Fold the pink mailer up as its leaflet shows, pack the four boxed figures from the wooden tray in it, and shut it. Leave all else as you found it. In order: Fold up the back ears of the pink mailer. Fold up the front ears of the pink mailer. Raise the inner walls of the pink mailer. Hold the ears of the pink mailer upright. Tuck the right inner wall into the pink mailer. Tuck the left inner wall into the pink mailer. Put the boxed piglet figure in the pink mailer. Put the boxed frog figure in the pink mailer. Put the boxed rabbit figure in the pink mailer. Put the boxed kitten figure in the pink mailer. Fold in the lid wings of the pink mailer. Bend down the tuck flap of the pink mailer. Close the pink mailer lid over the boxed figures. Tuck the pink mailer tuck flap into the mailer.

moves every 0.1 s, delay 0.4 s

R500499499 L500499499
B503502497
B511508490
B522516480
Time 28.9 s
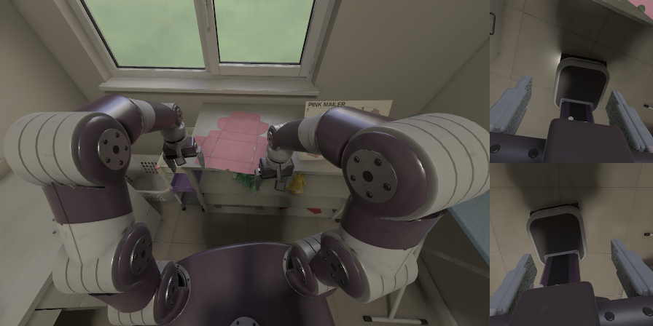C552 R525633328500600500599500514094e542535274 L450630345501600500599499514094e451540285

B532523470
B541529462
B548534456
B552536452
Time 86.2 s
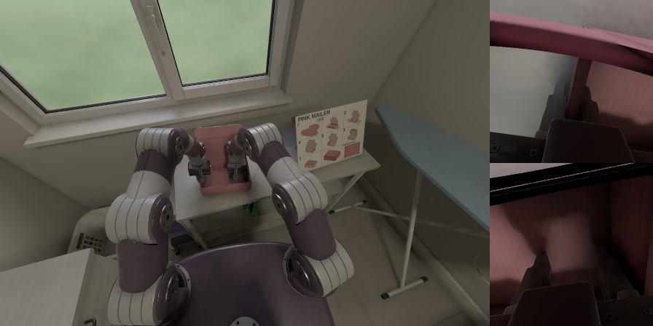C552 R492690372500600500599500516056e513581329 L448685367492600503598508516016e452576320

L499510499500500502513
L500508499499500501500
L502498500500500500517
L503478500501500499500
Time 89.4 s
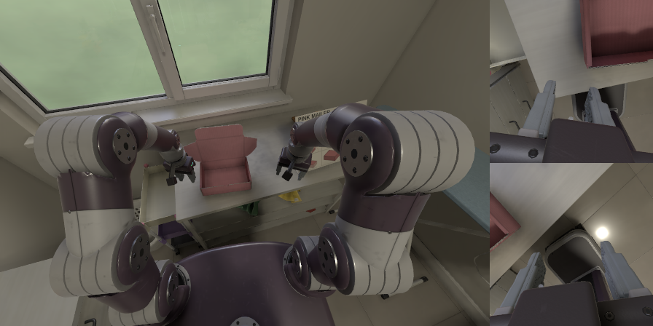C552 R549637341504599512593501464070e545536277 L442648340502600507597500477051e447543284

R524497492 L490494481497513501500
L496498493498505501500
R502500500500501499500
hold
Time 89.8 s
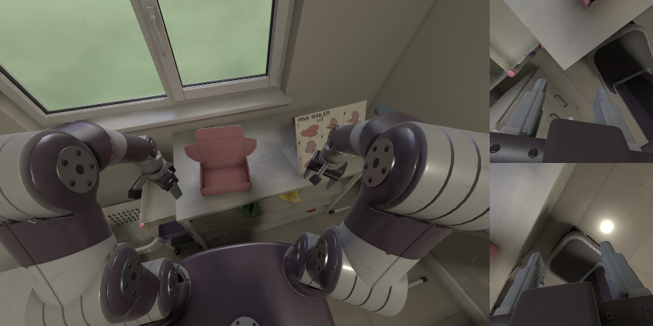C552 R569633333506599512584501445070e547536272 L435640324501600503582501443060e446538272

hold
R500499499
hold
L499499499
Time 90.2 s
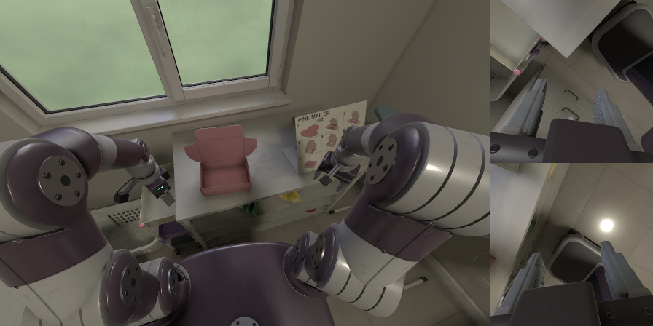C552 R575633331508599511580500440070e547536272 L432639319500600501575501433060e446537268

R501499500
hold
hold
hold
R500497499 L500498499
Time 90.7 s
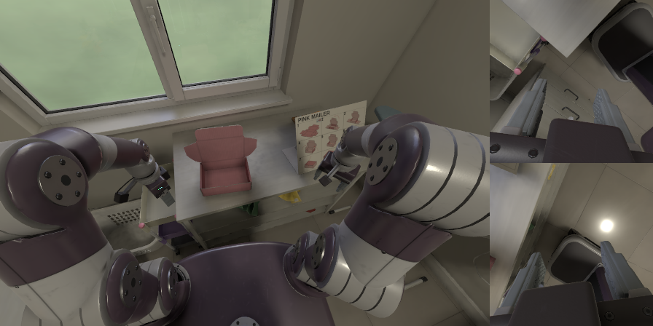C552 R576633331508599512580500440070e547536272 L432639319500600501575500434060e446537268

R500491499e500492500 L500491499e500492500
R500483499e500483501 L500483499e500483501
R500476499e500477500 L499476500e500477500
R500472499e499477498 L500472500e500477498
R500475499e499478499 L500474499e500478498
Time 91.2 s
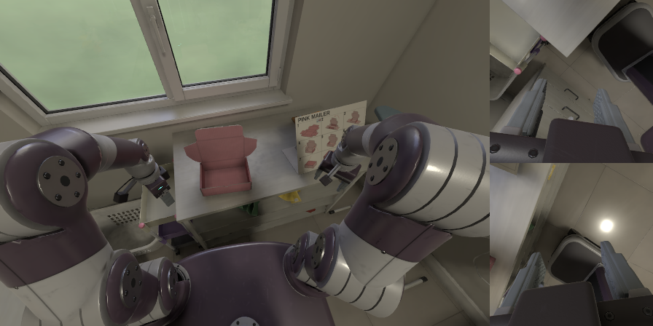C552 R576632331508599511580500440070e547536271 L432638319500600500575500434060e446537268

R500477500e500478500 L500477499e500478500
R499479500e500478501 L500479499e500478501
R499482500e501479503 L500483500e499479504
R500490499e502485504 L500491500e499486504
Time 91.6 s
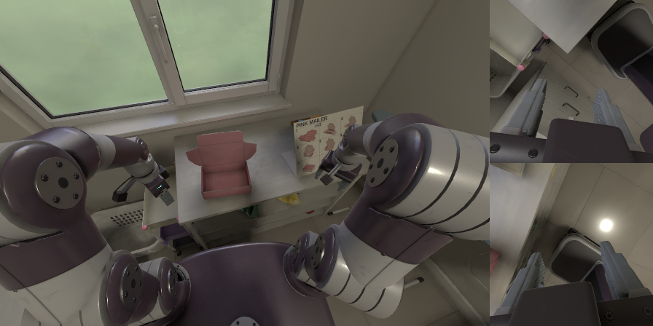C552 R576631331508599511580500440070e547537271 L432637319500600501575501434060e447538268

Re501495502
hold
hold
hold
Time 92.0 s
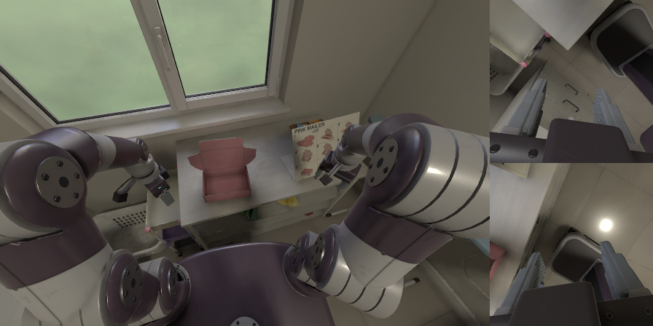C552 R576632331508599512580500440070e547537271 L432639319500600500575500434060e446538268

hold
B499498502
B498495508
B496491516
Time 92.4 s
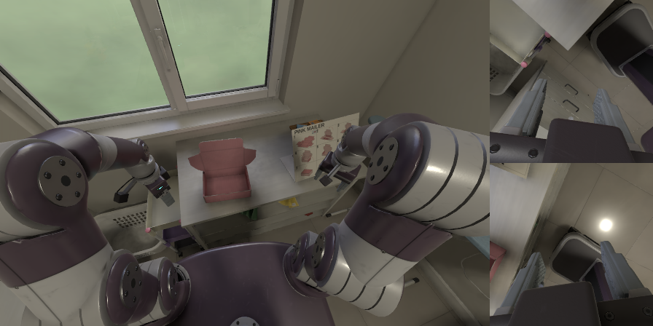C552 R576632331508599512580500440070e547536272 L432639319500600501575500434060e446537268

B494487523
B492483529
B491479536
B490475543
R501500500 B488471549
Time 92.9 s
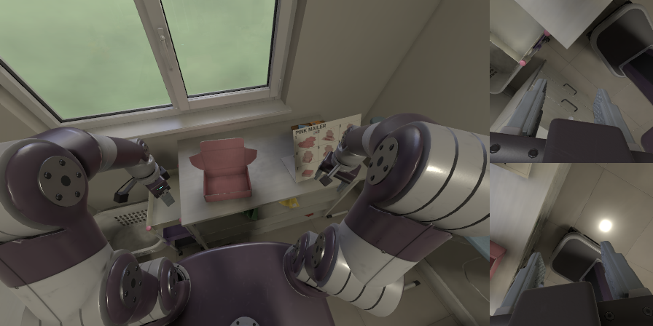C552 R576632330508599511580500440070e548536271 L432639319500600500575500434060e447537267

B487468555
B486465560
B485462566
B484459570
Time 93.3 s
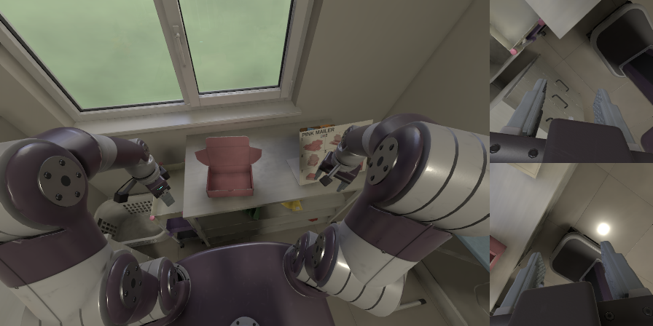C552 R576632331508599511580500440070e548536272 L432639319500600501575500434060e447537268

B483456574
B482454578
B481452582
B481450584
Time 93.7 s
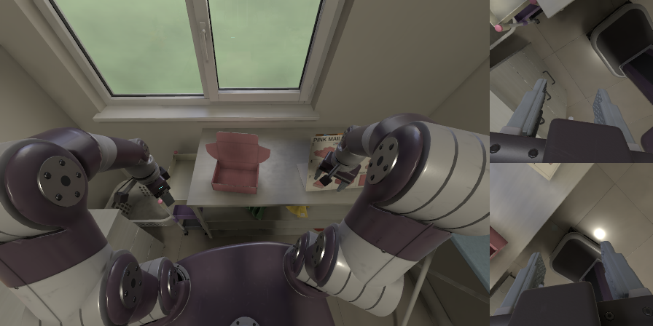C552 R576632331508599511580500440070e549536272 L432639319500600501575500434060e448537266

L500499500 B481449585
B481449587
B481448588
B481448588
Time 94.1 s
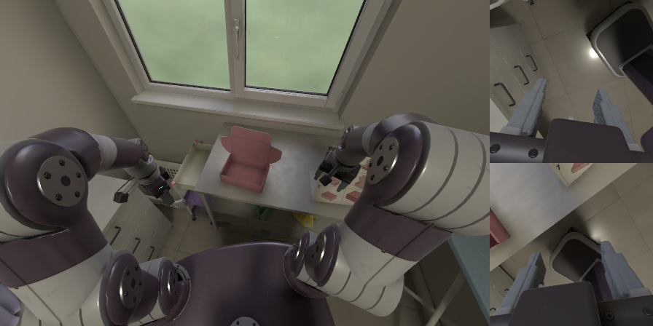C552 R576632331508599511580500440070e547536272 L432639319500600501575500434060e446537269

B481448588
B481448588
B481449586
B481451582
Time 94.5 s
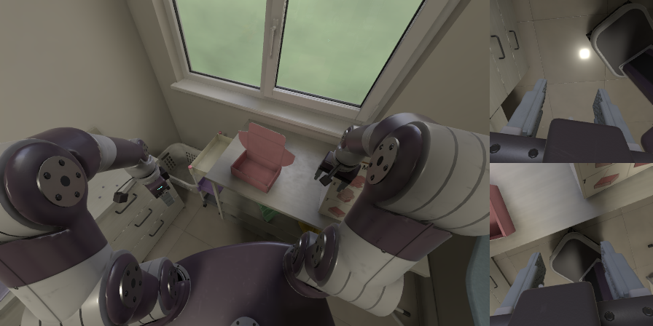C552 R576632331508599511580500440070e547536272 L432639319500600501575500434060e446537269

B482453580
B482454577
B483457573
B484459569
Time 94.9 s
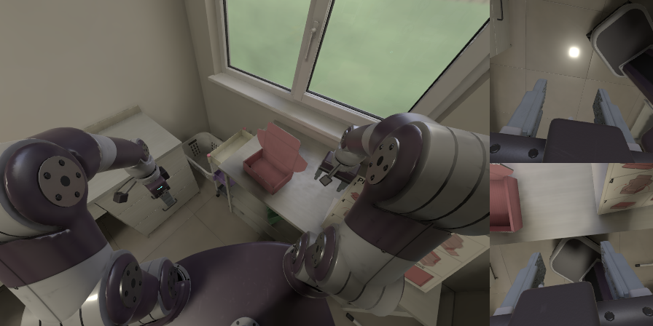C552 R576632331508599512580500440070e549536273 L432639319500600501575501434060e448537266

B486463564
B486466559
B487469553
B488472548
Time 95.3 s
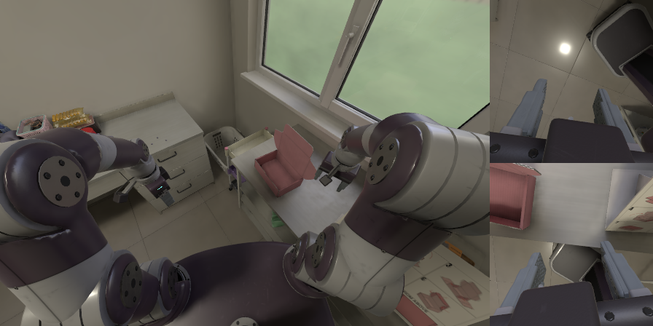C552 R576632331508599511580500440070e547536272 L432639319500600501575500434060e446537268

B490476541
B492480535
B494484527
B495488521
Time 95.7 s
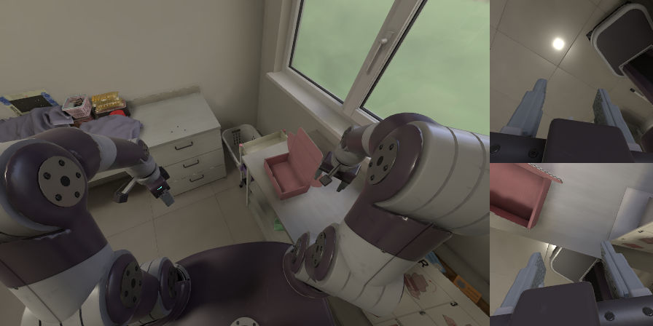C552 R576632331508599511580500440070e548536272 L432639319500600501575500434060e447537267

B496492514
hold
hold
hold
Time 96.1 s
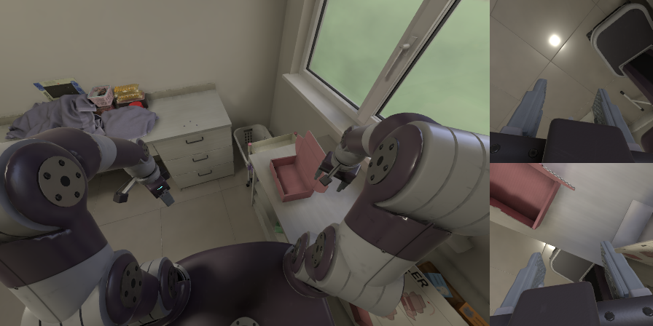C552 R575632331508599512580500440070e547536272 L432639319500600501575501434060e446537268

hold
hold
hold
R519507496500506500497
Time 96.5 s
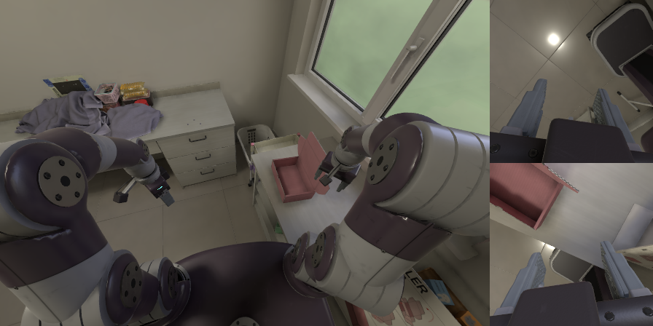C552 R576632331508599512580500440070e547536272 L432639319500600501575501434060e446537268

R539515492500513500500e517500520 Le500501500
R556522488499519501500
R563526484499522500500
R565528480499525500500
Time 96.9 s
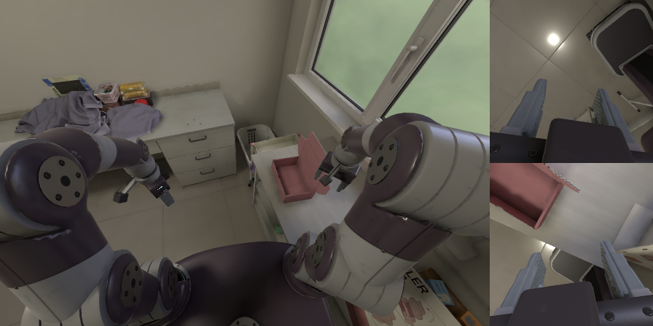C552 R576632331508599512580500439068e548536273 L432639319500600500575500434060e446537268

R564527476499528500500
R564527473499534500500
R564529470499540500500
R562529467499543500500
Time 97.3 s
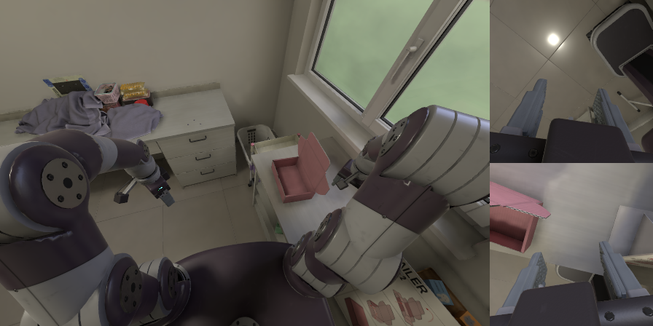C552 R599643325509599508560501420067e562539283 L432639319500600500575500434060e446538268

R559529463499544500500
R552529457499541498500
R544529452498537496500
R537529446497533494500
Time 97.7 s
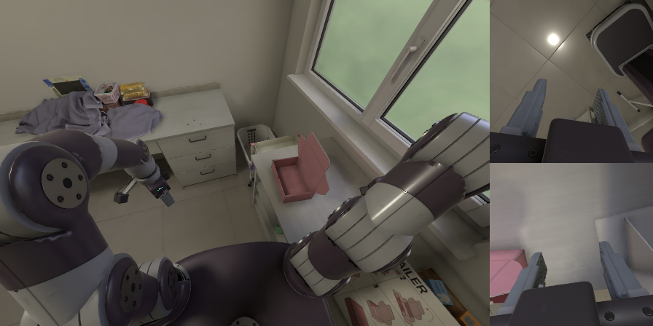C552 R625655314508600502514501401067e582549287 L432639319500600501575500434060e446538268

R533529441497529494500
R529530437497526494500
R525530436497523495500
R521531436498517497500
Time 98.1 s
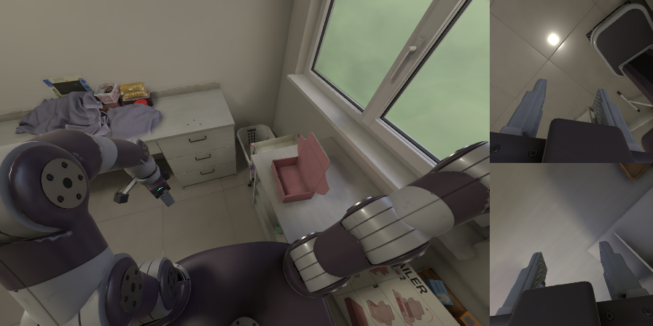C552 R644667299508600496464499407067e594557284 L432639319500600500575500434060e446538268

R518530436499512498500
R514525444499507499500
R509520456500505500500
R505511475500503499500
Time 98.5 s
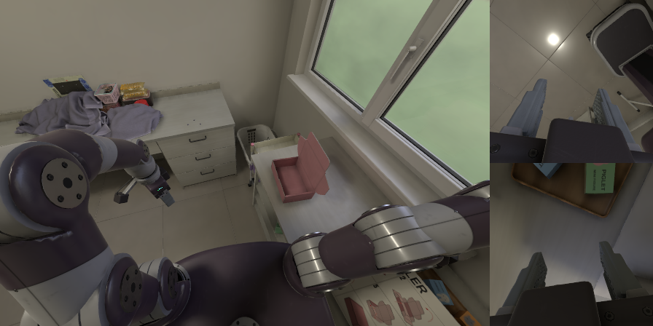C552 R657681271512599488430500429067e608571271 L432639319500600500575500434060e446538268

R501503491
hold
R500498500
R501501499499500500493
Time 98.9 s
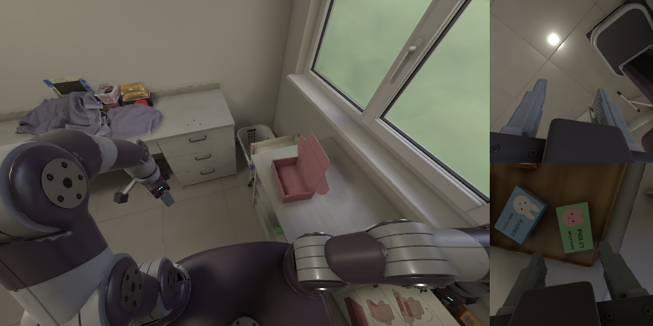C552 R662692250510599488423500436067e613580260 L432639319500600501575500434060e446538269

R502512497
R504522495
R503526496
R500523498
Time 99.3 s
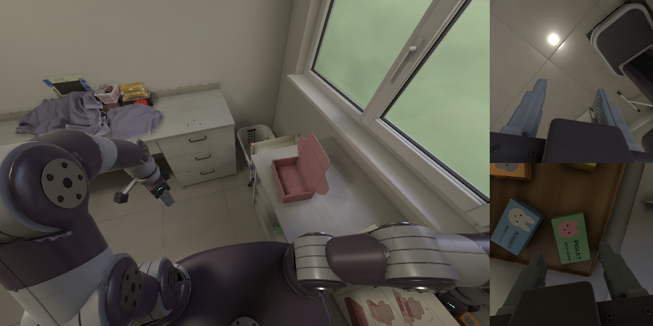C552 R663692249511599487423500436067e613580260 L432639319500600501575500434060e446538268

R498521500
R499518500
R499511500
R500504500500499499486
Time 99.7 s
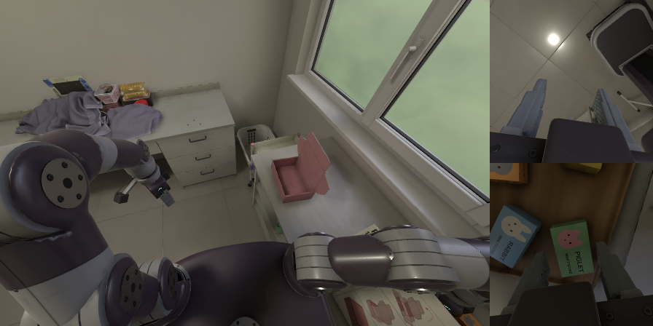C552 R664700248511598486423499436060e615587259 L432639319500600501575501434060e446538268

hold
R499499500500500500500
hold
R499496500
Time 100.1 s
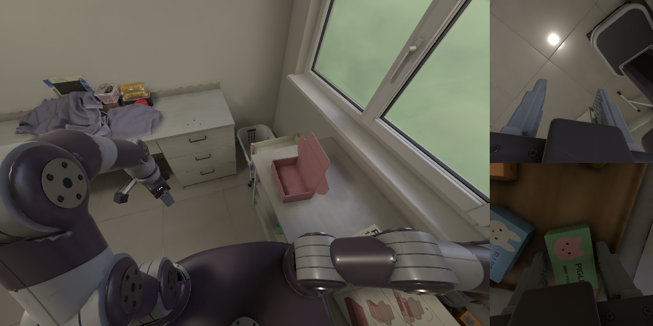C552 R664707247511598486423500436060e617593259 L432639319500600501575501434060e446538268

R499479501
R498460503499499499500
R495445515497498497500
R491441530496497497500
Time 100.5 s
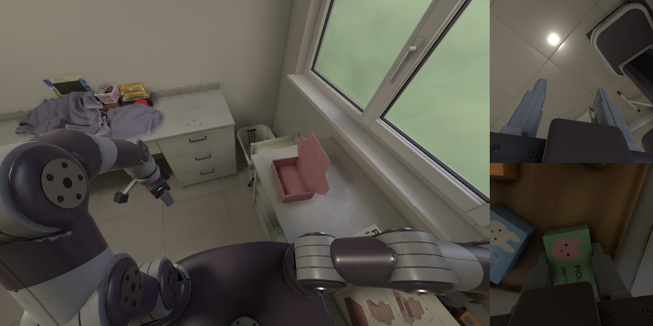C552 R664708247511598486423500436047e617593259 L432639319500600501575501434060e446538268

R487442545495496496500
R484447556495495496500
R481454559497493498500
R479460559499491501500
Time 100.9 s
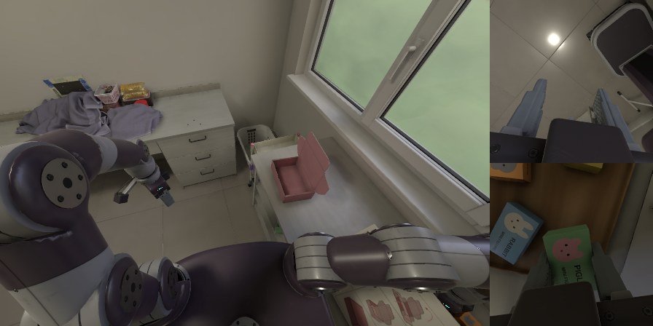C552 R663694250513598485424500435047e613581262 L431639319500600501575501434060e445538269

R473464559502488503500
R465466560504486505500
R457470559504485506500
R453474557504484506500
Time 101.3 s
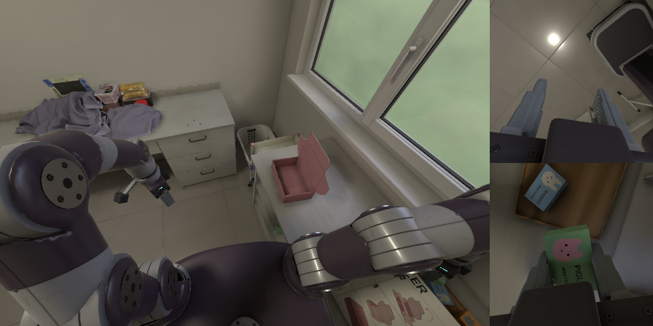C552 R658672271520596480429500429047e601564275 L432639319500600501575501434060e446538268

R451482550504485505500
R448490542503486505500
R442499532502488504500
R435506524502490503500e472488507 Le500501500
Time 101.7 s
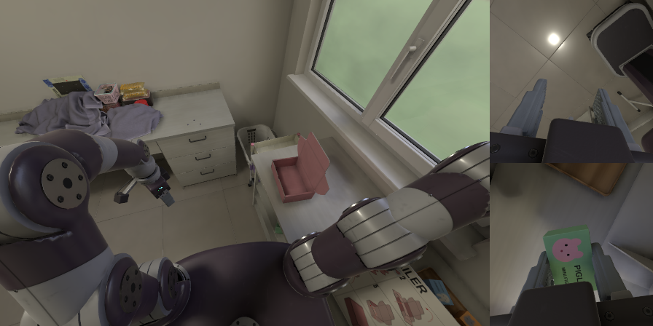C552 R644658295518597486444499417047e587553284 L432639319500600501575501434060e446538268

R429512518501491501500
R426515515501491501500
R429518517500490501500
R434520523500488501500
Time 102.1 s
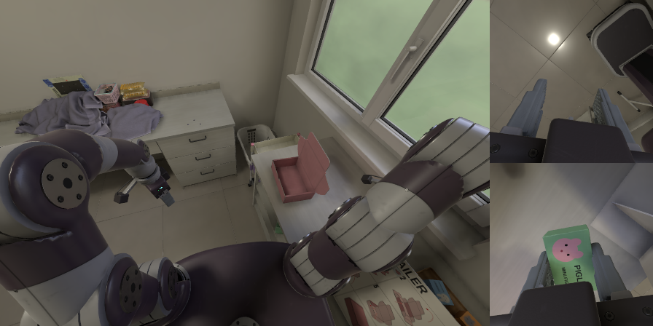C552 R623654313515599493461499408047e575547288 L432639319500600500575501434060e446538268

R440522533500480500500
R448524543501474499500
R464526552501478500500
R481527557501486501500
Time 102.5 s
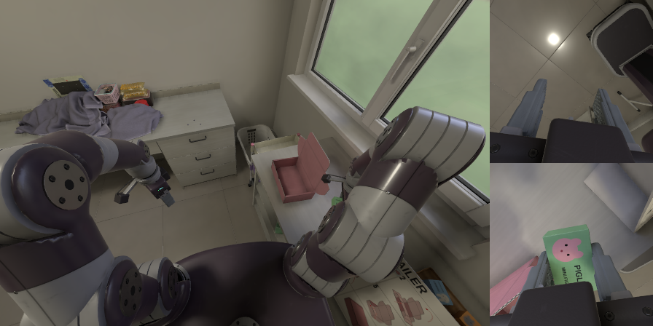C552 R594660321516599495474499403047e563545292 L432640319500600500575501434060e446539268

R494528562501491501500
R501528564501493501500
R507525558501495501500
R511520547501496501500
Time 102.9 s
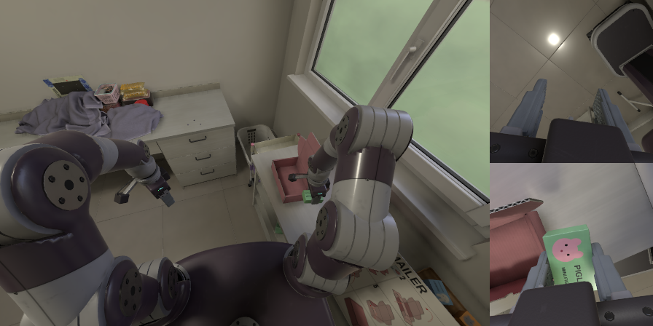C552 R573672341519598500506499400047e554556310 L432640319500600501575501434060e447539268

R509511527
hold
hold
hold
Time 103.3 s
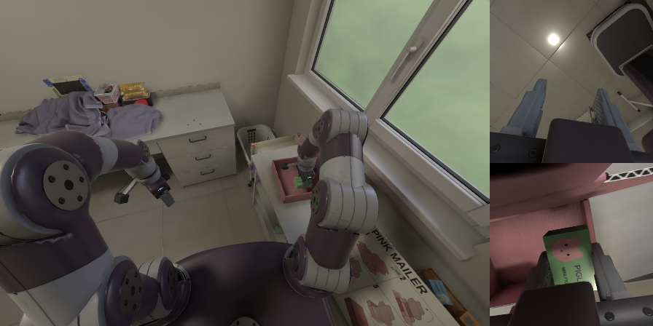C552 R574683365518598501514498401047e556570326 L432640319500600501575500434060e446539267

R501513499502499500500
R503529499
R502539499
R501539499
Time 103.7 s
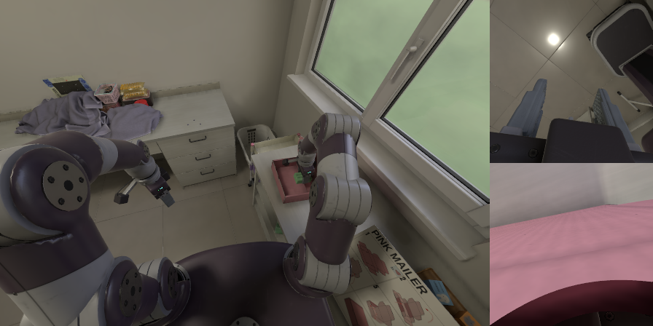C552 R575685370517598502516499401047e557572327 L432640319500600501575500434060e446539268

R499534499
R499526499
R499516499
R500508499
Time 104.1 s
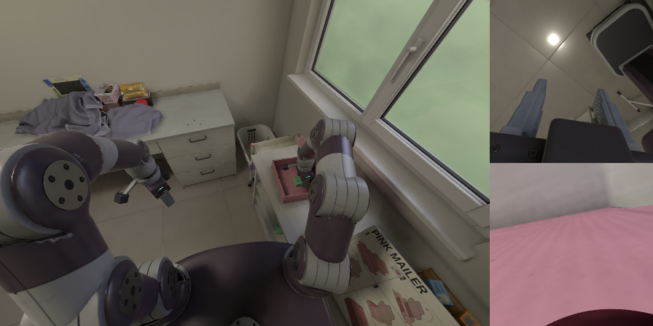C552 R576697370517598503516500401047e558583332 L432640319500600500575500434060e446539267

hold
R500500500
hold
hold
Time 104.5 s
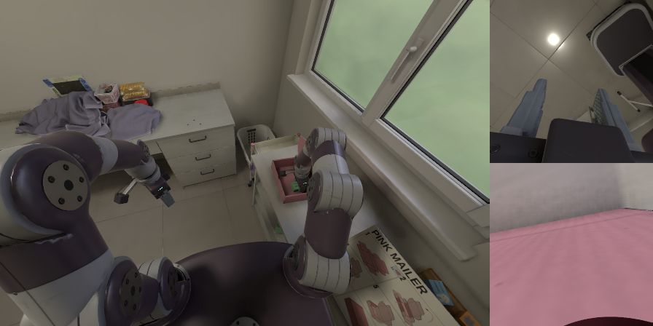C552 R576707369517598503517500401047e559589334 L432640319500600500575500434060e446539267

R500500499
R500501499500500500508
hold
hold
hold
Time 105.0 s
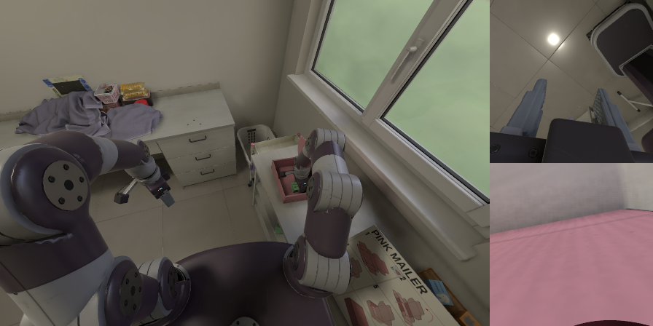C552 R576708369517598503517501401047e559590334 L432640319500600500575500434060e446539267

R499497499
R499485499
R499470499
R498452498
R495441494
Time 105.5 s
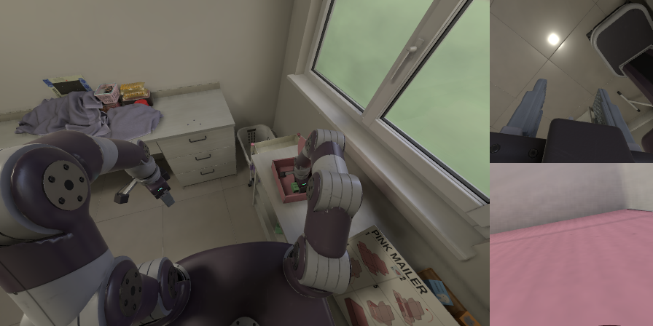C552 R576708369517598503517500401055e559590334 L432640319500600500575500434060e446539267

R488433482500500500500
R484432469500500499503
R486438458
R492445453499502499500
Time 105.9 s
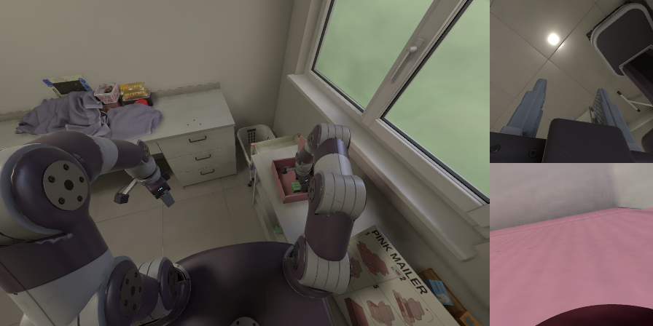C552 R575694369517598504517501401055e557575328 L432640319500600500575500434060e446539267

R509453452499506499500
R528459452499511500500
R547465453498514500500
R559470455498515499503
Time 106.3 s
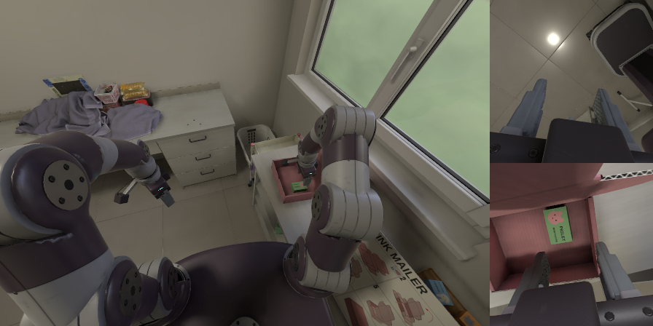C552 R570668357519598505517502401058e552553309 L432640319500600500575500434060e447539268

R564481459499516499500
R567490463499517499504
R570496468499519500500
R571500472499520500500
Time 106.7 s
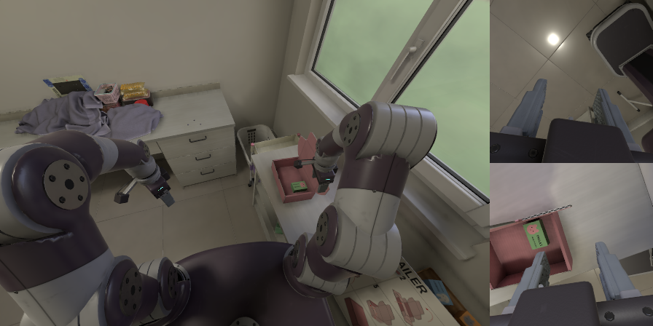C552 R584651338519598502502502400058e556543291 L432640319500600500575500434060e446539268

R565503469499521500500
R557506463499520500500
R550511455499519499500
R546517449499519499500
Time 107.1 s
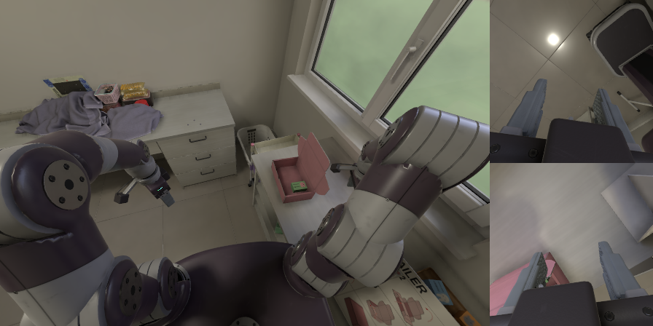C552 R612647324518598497477502403066e568544288 L432640319500600500575500434060e446539268

R543523445499518499500
R541527441499518499500
R539531437499518499500
R537533436499518499500
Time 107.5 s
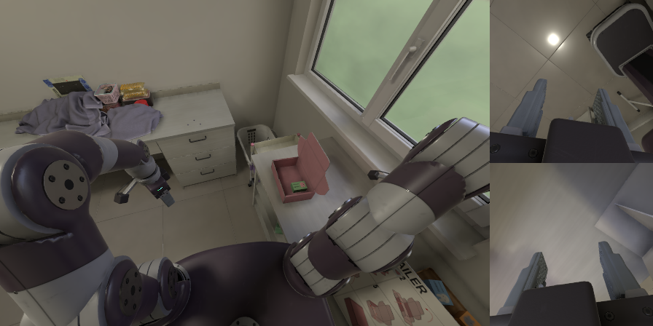C552 R632650310515599492454500411066e578548286 L432640319500600500575500434060e446539268

R533533435499518499500
R530533435499518498500
R527531436499517498500
R526529436498515498500
